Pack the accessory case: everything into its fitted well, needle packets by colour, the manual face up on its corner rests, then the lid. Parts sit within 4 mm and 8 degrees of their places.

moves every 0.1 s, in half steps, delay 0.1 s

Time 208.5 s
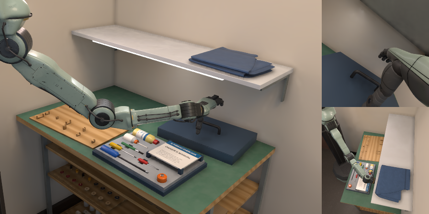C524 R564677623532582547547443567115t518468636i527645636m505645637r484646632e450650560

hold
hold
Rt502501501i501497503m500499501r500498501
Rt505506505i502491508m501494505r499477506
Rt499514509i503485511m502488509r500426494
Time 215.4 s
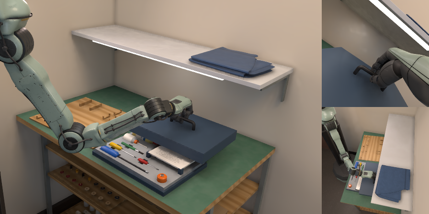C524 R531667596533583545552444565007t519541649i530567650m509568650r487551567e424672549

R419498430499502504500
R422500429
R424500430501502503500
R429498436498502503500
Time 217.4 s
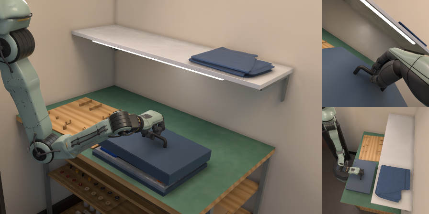C524 R503675571530586541557449565007t519541649i530567650m509568650r487551567e399682542

R488508499
R481500500
R481496500
R484498499
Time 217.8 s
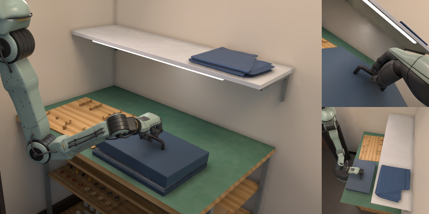C524 R500677571530586541557449565007t519541649i530567650m509567650r487551567e396683543

R488502499501500498500
R493506500502500497500
R491506499502500494500
R492508497502500494500
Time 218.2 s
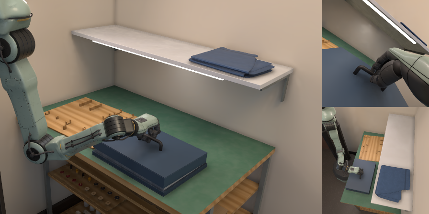C524 R498679571533585542556447564008t519541649i530567650m509568650r487551567e392684544

R496508499
R498506499501500498500
hold
hold
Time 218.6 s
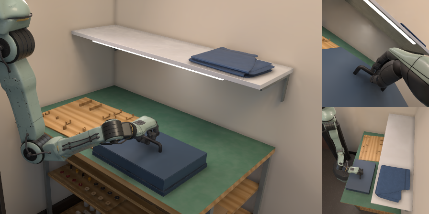C524 R498681571534584542555446564007t519541649i530567650m509568650r487551567e390684544

hold
R502502501t501513496i499494498m499495498
Rt501500500i500499500m500499500
R501500498t500499500i500501500m500501500
R501502498
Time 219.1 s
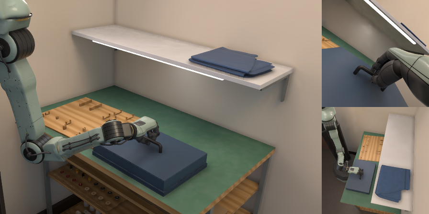C524 R498681571534584542555446564011t520538649i531568651m509569650r487551567e390684544

R500502500t500500499i500501500m500501500
R498498499i500501500m500501500
R492482490t500496500i499505500m500505500r500500501
R483460479t500492500i500509499m500509499r500498506
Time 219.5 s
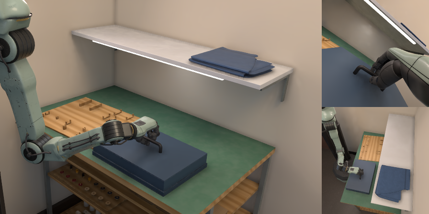C524 R498681571534584542555446564013t520538649i530570651m509570650r487551567e390684544

R473436468t500493500i500509499m500509499r500499506
R467420459t500498500m499505500r500499507
R465414455500500500500t500501500r500499506
R465420458t500502500r500499505
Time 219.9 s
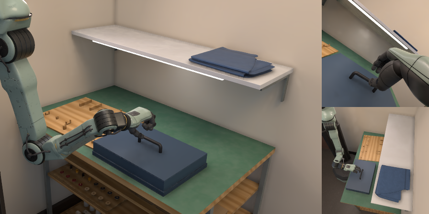C524 R491664562535584542555445563028t520532649i530579650m508579650r487549576e394683541

R473438468r500499503
R483456479
R492476490
R497492498
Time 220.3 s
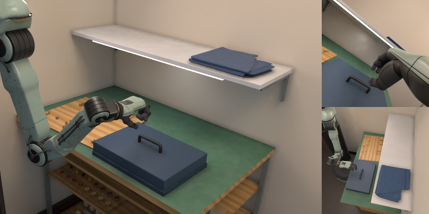C524 R487653557535584542555445563027t520533649i530580650m508579650r487548579e398682537

hold
R500500500
hold
hold
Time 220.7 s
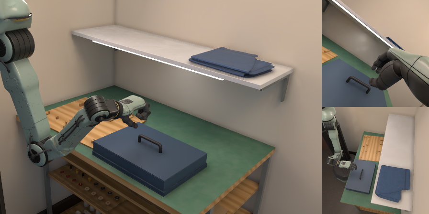C524 R486653557534584542555446564027t520533649i530580650m508579650r487548579e398682537

hold
hold
hold
hold
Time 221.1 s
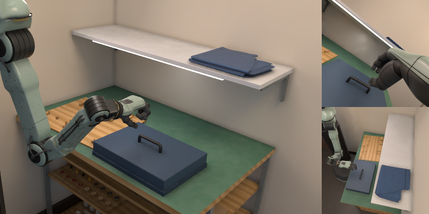C524 R486653557534584542555446564027t520533649i530580650m508579650r487548579e398682537

done
